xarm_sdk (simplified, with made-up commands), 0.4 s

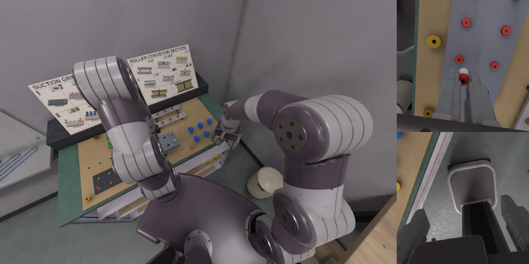R 348 36 1062, 0 0 -100, 0 -100 0, 94. L 241 377 1005, -2 1 -100, 61 79 -1, 12. Base. Camera 6 29 1628, 51 21 -83, 38 -92 0
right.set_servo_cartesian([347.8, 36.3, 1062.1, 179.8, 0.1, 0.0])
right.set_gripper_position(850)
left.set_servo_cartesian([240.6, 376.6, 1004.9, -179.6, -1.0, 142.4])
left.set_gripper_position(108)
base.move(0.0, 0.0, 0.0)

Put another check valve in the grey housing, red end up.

right.set_servo_cartesian([348.5, 36.1, 1061.9, 179.9, 0.1, 0.0])
left.set_servo_cartesian([284.6, 337.6, 970.6, -179.5, -0.2, 142.3])
left.set_gripper_position(0)
